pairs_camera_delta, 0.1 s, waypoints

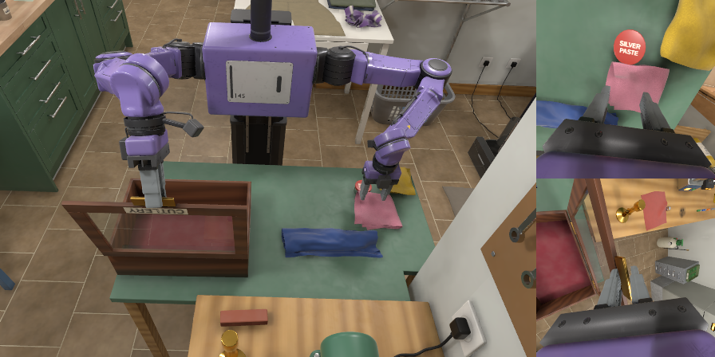R -208 36 698, 3 95 32, 2 32 -95, 20. L 319 49 1141, -3 68 73, 100 2 3, 53. Base. Camera 931, 4 -68 -73

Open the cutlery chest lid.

R: position x=+0 y=-2 z=-3 rotation rx=-0.3 ry=+0.0 rz=-0.3 grip=-1 | L: position x=+0 y=+0 z=+0 rotation rx=+0.1 ry=-0.1 rz=+0.0 | base forward=+0 left=+0 turn_left=+0.0
